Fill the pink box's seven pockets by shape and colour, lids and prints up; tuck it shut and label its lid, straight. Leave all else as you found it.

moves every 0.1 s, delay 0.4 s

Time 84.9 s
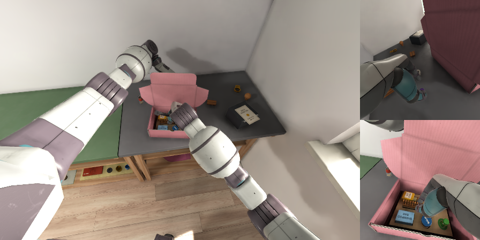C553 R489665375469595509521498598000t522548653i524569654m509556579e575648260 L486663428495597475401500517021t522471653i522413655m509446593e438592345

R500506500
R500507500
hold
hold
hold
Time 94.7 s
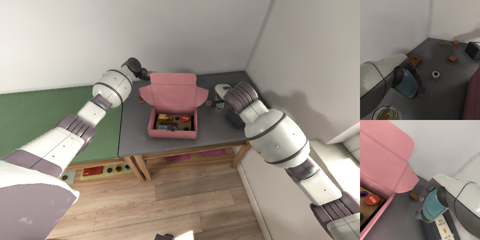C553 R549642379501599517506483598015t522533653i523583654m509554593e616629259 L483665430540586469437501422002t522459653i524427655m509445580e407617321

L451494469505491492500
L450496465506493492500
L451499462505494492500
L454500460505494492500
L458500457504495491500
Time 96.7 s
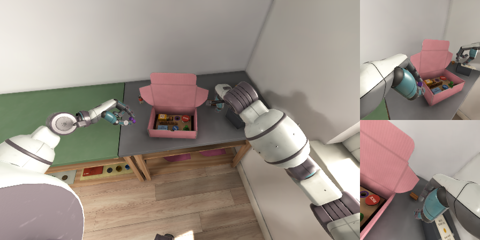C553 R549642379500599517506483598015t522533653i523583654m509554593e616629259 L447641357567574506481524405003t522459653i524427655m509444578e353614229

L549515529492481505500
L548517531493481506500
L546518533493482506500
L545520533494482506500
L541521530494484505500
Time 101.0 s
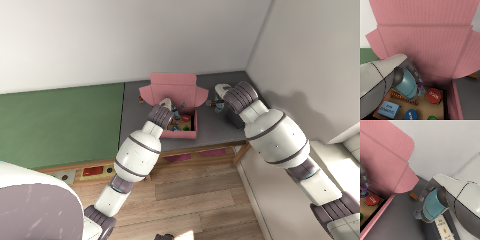C553 R549642379501599517506483598015t522533653i523583654m509554593e616629259 L498664384543587524545503411003t520459653i524427654m509444578e428659255

L500506500
L500507500
L500506500
L500506500
hold
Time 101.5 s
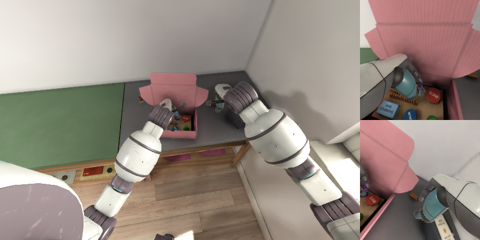C553 R549642379501599517506483598015t522533653i523583654m509554593e616629259 L499665384543587524545502411003t520459653i524427654m509444578e428659255

hold
L500502501
L500499501
L500496501
L500494501t502491498
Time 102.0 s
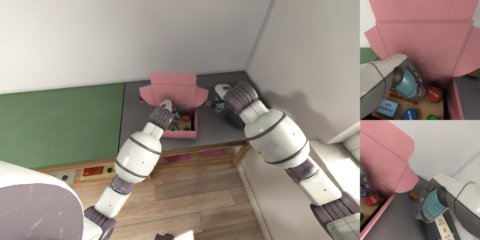C553 R549642379501599517506483598015t522533653i523583654m509554593e616629259 L499665384543587525545503411003t521459653i524428654m509444578e428659255

L500494500
hold
hold
hold
hold
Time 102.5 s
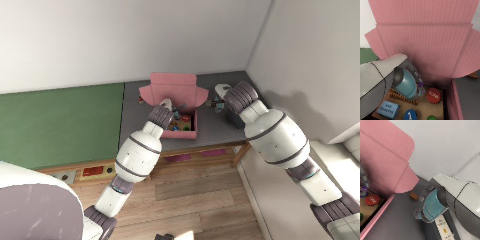C553 R549642379501599517506483598015t522533653i523583654m509554593e616629258 L499664384543587524545503411003t521459653i524427654m509444578e429659255

L499502501498500498500e496499503
L499503501497500497500
L499503501497500497500
L500502500
hold
L500501500
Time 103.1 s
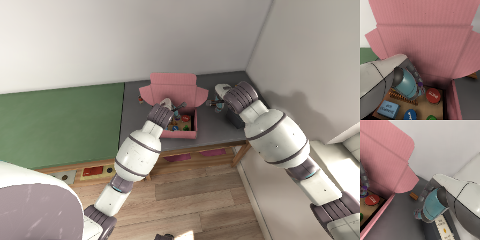C553 R549642379501599517506483598015t522533653i523583654m509554593e616629259 L498664384544587523545501411003t521459653i524427654m509444578e428659256

L500502500
L500504500
L500506500
L500507499
L500507499
hold
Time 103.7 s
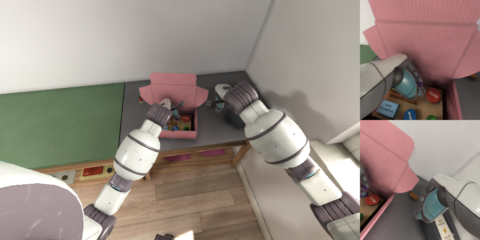C553 R549641379501599517506483598015t522533653i523583654m509554593e616629259 L499665384546586521545498411003t521459653i524427654m509444578e428658256

L500506501
hold
hold
L500503501
L500500501
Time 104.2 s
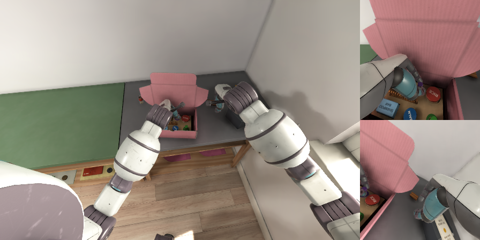C553 R549642380501599517506483598015t522533653i523583654m509554593e616629259 L499666384546586522545498411003t522460653i524428654m509444578e428659256

L500498501
L500496501
L500496500
hold
hold
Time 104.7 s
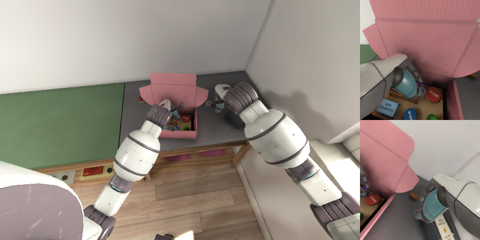C553 R549642379501599517506483598015t522533653i523583654m509554593e616629259 L498665384546586522545498411004t522460653i524428654m509444578e428659256

hold
hold
L500500500498500500500
L500499500497500499500
L500500501
hold
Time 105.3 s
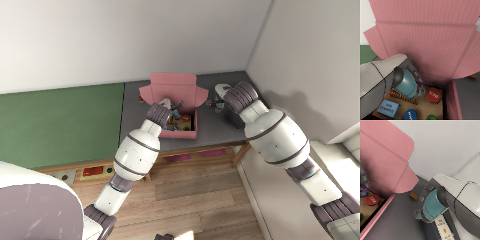C553 R549641379501599517506483598015t522533653i523583654m509554593e616629259 L499664384546586521545498411003t522459653i524427654m509444578e428658256

L500502500
hold
L500502499
L500504500
L500506500
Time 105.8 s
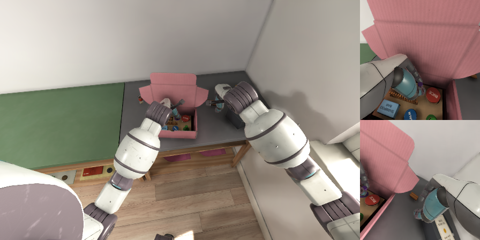C553 R549642379501599517506483598015t522533653i523583654m509554593e616629259 L499664384547586519545495411003t522459653i524427654m509444578e429658257

L500507500
hold
L500502500
Lt500490497i501507498
hold
hold
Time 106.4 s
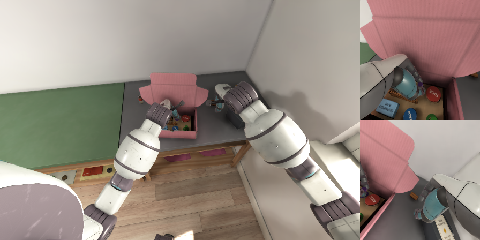C553 R549642379501599517506483598015t522533653i523583654m509554593e616629259 L499667384547586519545495411003t522459653i524427654m509444578e429659256

L500502500
L500503500
L500505500
L500504500t501494498i501506498
Lt500498500i500502500
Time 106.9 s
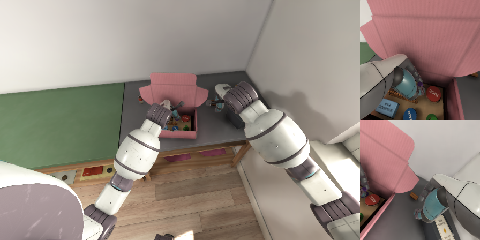C553 R549642379501599517506483598015t522533653i523583654m509554593e616629259 L499667384547586519545495411003t521458653i524427655m509444578e429659256

Lt500501500i500499500
hold
Lt500501500
L500501500t500501500i500499500
Lt500503500i499497500
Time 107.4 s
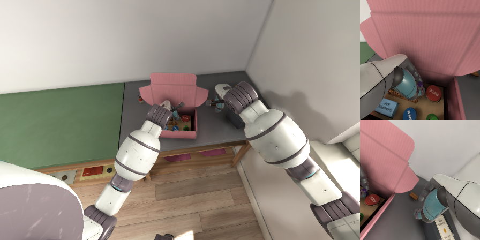C553 R549642379501599517506483598015t522533653i523583654m509554593e616629259 L499668384547586519545495411004t521459653i524426655m509444578e429659256

Lt500504500i499495500
Lm500500502
Lt500501500
Li500498500m500500502
Li500498500m500501502
hold
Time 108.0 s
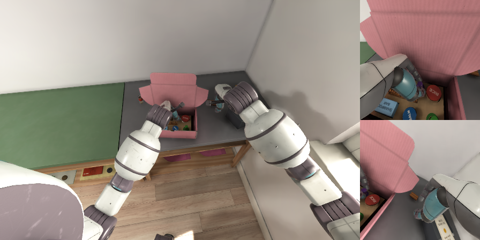C553 R549642379501599517506483598015t522533653i523583654m509554593e616629259 L499668384547586519545495411010t521463653i523422655m509444578e429659255

L500500499
hold
L501500498m500500501
Lm500502504
Lt501501500i500501500m500503505
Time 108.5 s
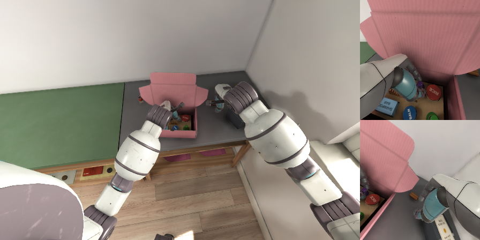C553 R549642379501599517506483598015t522533653i523583654m509554593e616629259 L499668384547586519545495411011t521464653i523420655m509445581e429659255

Lm500500508
Lm500498505
Lm500498505
hold
L499496499500501501500
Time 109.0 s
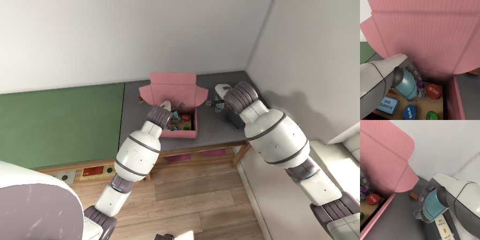C553 R549642379501599517506483598015t522533653i523583654m509554593e616629259 L499668383547586519545495411010t521464653i523419655m509448586e429659255

L498488498500502501500m500500501
L491481495500504502500e484496507
L481477490501507504500e469493504
L468476484501510506500
L459475479502513507500
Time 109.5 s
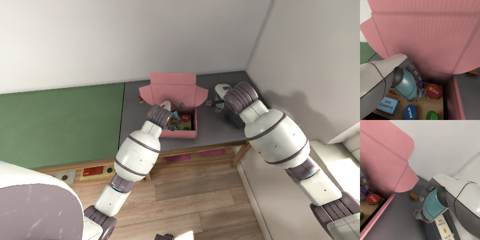C553 R549642379501599517506483598015t522533653i523583654m509554593e616629259 L499667383546587519545496411012t521465653i523420655m509446592e428659255

L453475476502514507500
L451474477502515507500
L451471481502515507500
L451468486502515508500e432463498
L452466491503515509500
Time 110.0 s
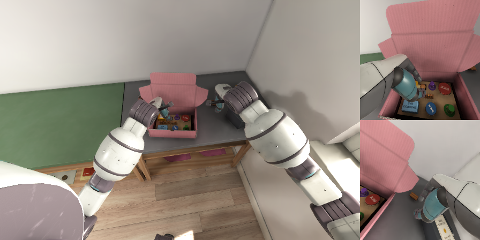C553 R549642379500599517506483598015t522533653i523583654m509554593e616629259 L485656376541590515530502405012t522465653i523420655m509446592e412655256

L453462498503515509500
L455461504503515509500
L457459509504515509500
L457460512505515510500
L457461514505515511500
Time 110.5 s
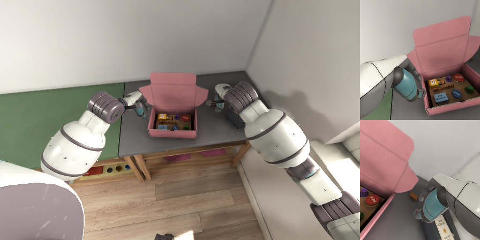C553 R549642380500599517506483598015t522533653i523583654m509554593e616629259 L460642368531595511505509401012t522465653i523420655m509446592e380639254

L459463514505514511500
L463467514505513511500
L471476511504511509500
L481487507503508507500
L490496503501504504500
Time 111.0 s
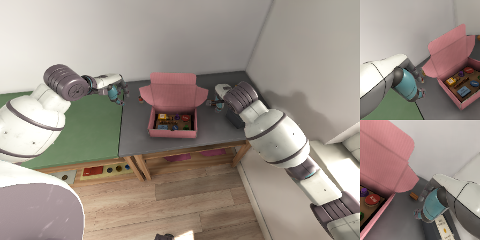C553 R549642380500599517506483598015t522533653i523583654m509554593e616629259 L438622374517598512477516404012t522465653i523420655m509446592e356616259

hold
hold
L500500500500500500500
hold
hold
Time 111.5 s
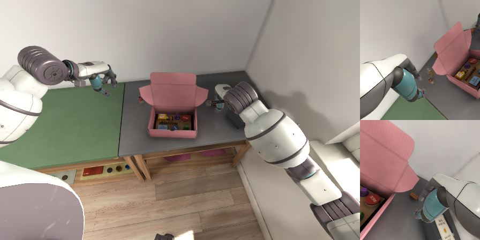C553 R549642380501599517506483598015t522533653i523583654m509554593e616629259 L427614378507599516461517409012t522465653i523420655m509446592e346601260

L501502498
L501505493501501499500
L502509486e506516482
L501513478501501499500e508521474
L500514474502500499500e509522467
L498514474e508519465
L497510477e508515470
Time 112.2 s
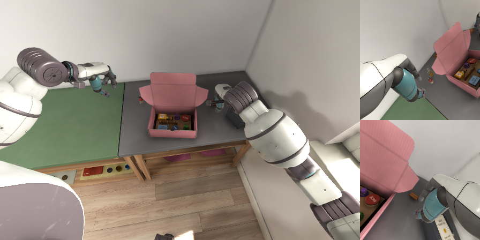C553 R549642380501599517506483598015t522533653i523583654m509554593e616629259 L427615376507598516461518410012t522465653i523420655m509446592e346602259

L497507483501499500500e506510477
L498505491e503505487
Le500501496
L500500500
hold
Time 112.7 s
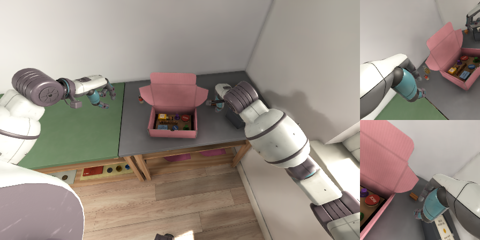C553 R549641380501599517506483598015t522533653i523583654m509554593e616629259 L426621365509598519461521410012t522465653i523420655m509446592e350612244

hold
R500498501501497499500 L500497500501503501500t500502500i500498500
R500496504502493498500 L500495501502506501500i500497500
R502492513503489498500e513486504 L501494503504510501500t500502500i499497500
R503489522504485498500 L502496504505514501500
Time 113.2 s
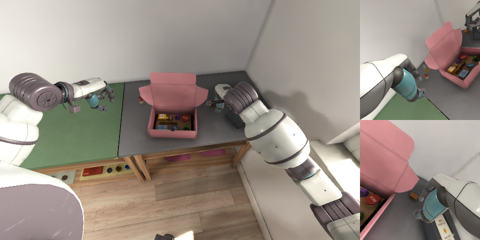C553 R549641379501599517506483598015t522533653i523583654m509554593e616629258 L426621362508598520462521410012t522465653i523420655m509446592e351613240

R505484534504482498500 L504497506506517502500
R505482543504480498500 L505498507507519502500
R505478550504480499500 L505499508508519502500
R505478550505480499500 L504499509508519502500
R504479547505479499500 L505499509507520502500e494490511
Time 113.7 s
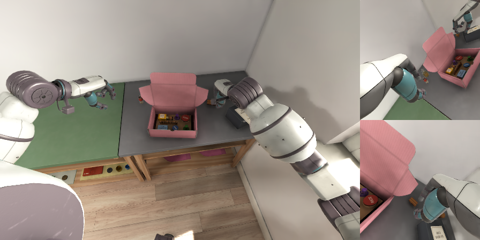C553 R549638386501598522488478597015t522533653i523583654m509554593e620625261 L426619364510597524448526419015t521467653i523417655m509446593e349610241

R504481542505479499500 L505498509507520502500e495491514
R503483537505480499500 L505499509507520502500
R503486532506480499500 L505499509507519502500
R502487526507480499500 L505498510508519502500
R502489522507480499500 L504499509508519502500
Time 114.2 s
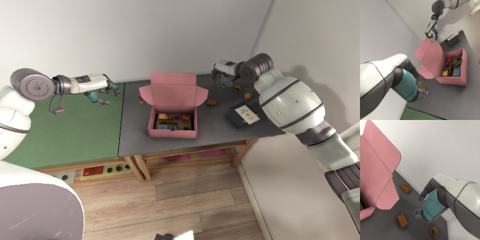C553 R552628409496596528455473585015t522533653i523583654m509554593e623610275 L429618369516593532423532445016t521467653i523417655m509446593e345603244

R501492517506480499500 L504500509507520502500
R501492515507480499500 L505499509507520502500
R501494511507480499500 L505499510507520502500
R501496509507481499500 L505500510507519502500
R501495507507481498500 L504499510508519502500
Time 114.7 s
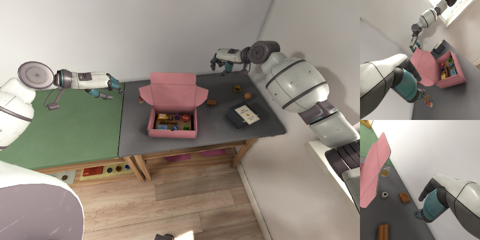C553 R553621423487593535429467562015t522533653i523583654m509554593e622600286 L432617373524589538409534478016t521467653i523417655m509446593e344600252

R499496504507481498500 L504499509508519502500
R500497502507481498500 L504499509507519502500
R499498500507481498500 L504499510507519503500
R500497498507481497500 L505499511507519503500
R499498496507481497500 L505499511507520503500
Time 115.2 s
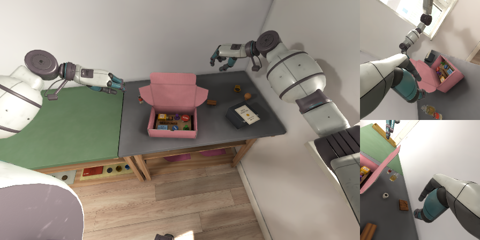C553 R553618428477589540412463531015t522533653i523583654m509554593e615597294 L435617378535585540406532514016t521467653i523417655m509446593e347601264

R499499493507481497500 L505499510507520503500
R498499491507481498500 L505499510507519502500
R499498488507481497500 L505500510507519502500
R499499486507481497500 L505500511507519503500
R498500483507481497500 L506500511508519503500
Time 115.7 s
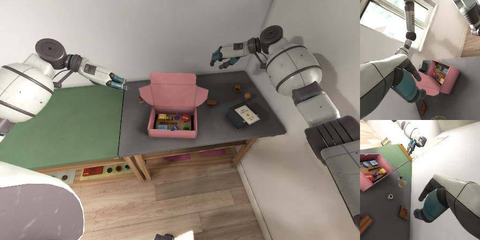C553 R551616427467584542406465496015t522533653i523583654m509554593e609594300 L438616383545581537416524549016t521467653i523417655m509446593e352601278

R497500480507481497500e500493503 L507501511507519503500
R497500477507481497500e504495500 L508503510507519503500
R497499474507481497500 L508503511507518503500
R497502471507481496500 L509507509506516503500
R496502469507481496500 L510509508505514502500e510494519
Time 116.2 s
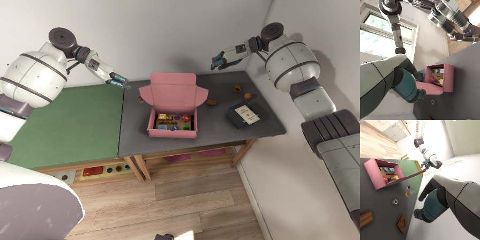C553 R550616420456580541412472461015t522533653i523583654m509554593e606591304 L441616388554578531437513577016t521467653i523417655m509446593e360602293

R496500468507481496500 L510511507504509502500e503489513
R495503465507481496500 L509513505503505501500e502492508
R493502465507482497500 L506508502
R493504466507483497500
R492508472505486497500 L500501500500500501500
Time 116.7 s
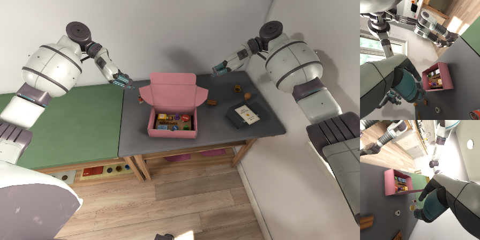C553 R548616406449578537428485432015t522533653i523583654m509554593e609591301 L446619392560577523461502592016t521467653i523417655m509446593e369601305

R492509481504489497500
R491511491502494498500
R491511498501497499500
R493509501
hold
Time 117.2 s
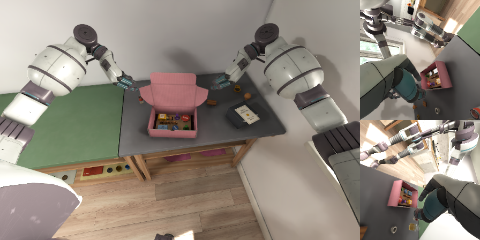C553 R544618391444576531450498414015t522533653i523583654m509554593e614595296 L448622394560577523464500593016t521467653i523417655m509446593e370600308

hold
hold
hold
R497504503500499500500 L504505502
R493508507500498500500 L509510503
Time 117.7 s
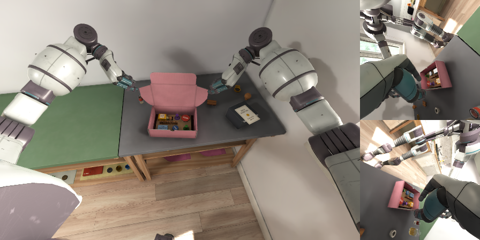C553 R541622390443577530453500412015t522533653i523583654m509554593e612597296 L448622394560577523464500593016t521467653i523417655m509446593e370599308

R488514509 L514515505500501500500
R487516510500499500500t500502500 L514517507t500498500i500501500
R488515508t499505500i500496500 L513516506t500495500i501505500
R490512505e494501505 L511514504
R495507502t500504500 L506507502t500496500i501505500
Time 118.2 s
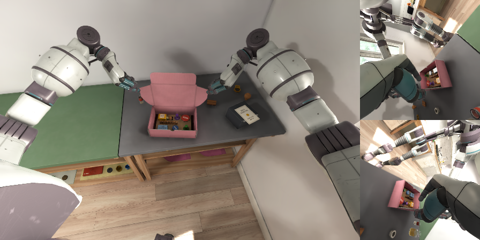C553 R539624392443577529455500411015t522533653i523583654m509554593e610597298 L451624394560577523464500593016t521467653i523417655m509446593e371600309

Rt500504500i500496500 Lt500497500i500505500
Lt500497500
Rt500504500i500496500 Lt500499500
Rt500504500i500496500 Lt500493498i501507498m500500498
Rt500504500i500496500 L500501500t499498500i500503500m499500500
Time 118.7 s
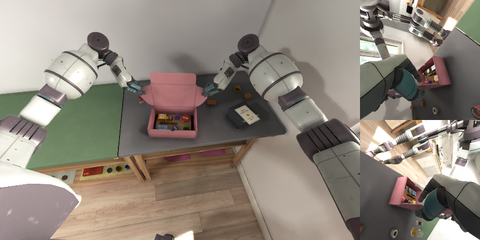C553 R534630394443577528455500411008t521538653i523579655m509555593e606597300 L456631396560577522465500594008t522462653i524422655m509446593e376604311

Rt500504500i501496500 Lt499497501i500503501
Rt500504500i501496500 Lt500499501i500501501
Rt500504500i501496500 Lt500496500i500505500
Rt500504500i500496500 Lt501495500i501506500
Rt499500500i500496500 Lt500495500
